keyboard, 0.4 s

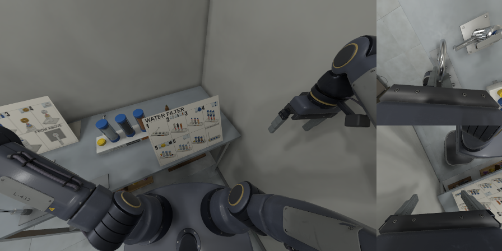R 336 338 240, 0 100 0, -100 0 -7, 110. L -738 541 23, -2 100 0, 10 0 99, 9. Base. Camera 720, 0 80 59, 100 0 0

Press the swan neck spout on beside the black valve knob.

L> r11 x9
